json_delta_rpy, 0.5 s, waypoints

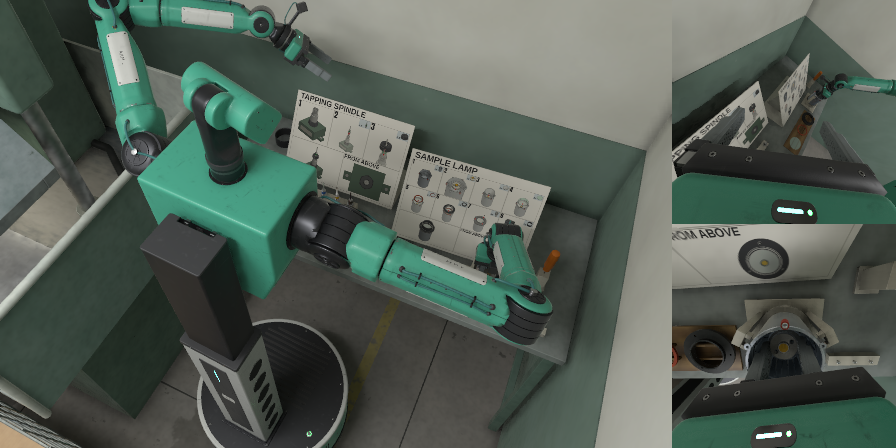R 426 -566 913, 7 0 -100, 21 -98 1, 37. L 562 44 1346, 23 -78 -58, -85 -45 27, 110. Base. Camera -500 -549 2283, 52 28 -81, 46 -89 -1

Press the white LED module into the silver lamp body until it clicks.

{"right": {"position": {"x": -0.7, "y": -0.3, "z": 0.0}, "rotation": {"roll": 0.3, "pitch": 0.4, "yaw": 0.0}, "grip": 0.47}, "left": {"position": {"x": -0.2, "y": -1.1, "z": 0.6}, "rotation": {"roll": 0.0, "pitch": -0.1, "yaw": 0.0}}}
